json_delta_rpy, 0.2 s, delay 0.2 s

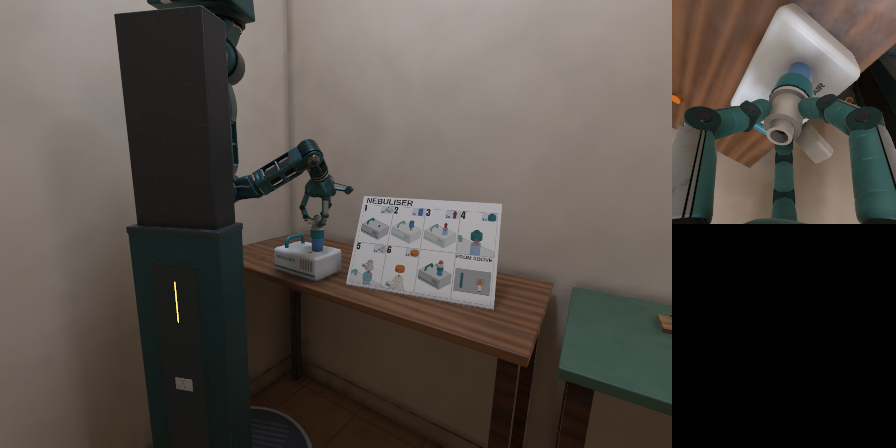R 248 -217 187, 20 15 -97, -92 38 -13, 28, tips 0 -22 151, 21 12 151, -18 11 152. Base. Camera -798 -508 392, 96 21 -20, 21 -98 1

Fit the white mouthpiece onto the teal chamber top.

{"arm": {"position": {"x": -0.4, "y": -0.1, "z": -7.9}, "grip": 0.08, "thumb": {"thumb_x": 0.0, "thumb_y": 6.2, "thumb_z": -4.4}, "index": {"index_x": -5.2, "index_y": -3.1, "index_z": -6.2}, "middle": {"middle_x": 5.6, "middle_y": -4.0, "middle_z": -6.8}}}
